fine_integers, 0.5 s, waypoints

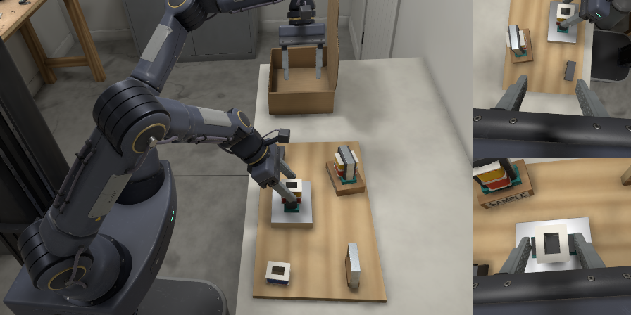R 485 106 91, 56 2 -83, 5 -100 1, 61. L 507 327 266, 3 -47 -88, -100 -5 0, 68. Camera 534 -593 850, -18 71 -68, 98 14 -11
48512,10624,9080,-29927,-737,-9244,6148,50669,32747,26561,19992,-19075,5026,6829

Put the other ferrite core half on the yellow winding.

46935,16084,12624,-29790,-111,-9953,9048,50660,32743,26571,19993,-19078,5027,6829
